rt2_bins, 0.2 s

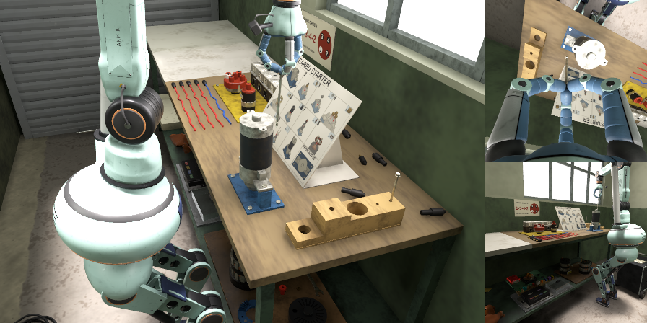R 300 -109 1167, -2 -2 -100, 13 99 -2, 4, tips 0 -10 133, 10 5 133, -8 5 133. Base. Camera -69 -933 1509, 26 79 -55, 95 -31 0

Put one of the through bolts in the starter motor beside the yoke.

0 110 136 134 129 128 149 241 128 129 126 127 127 126 130 127 126 128 128 128
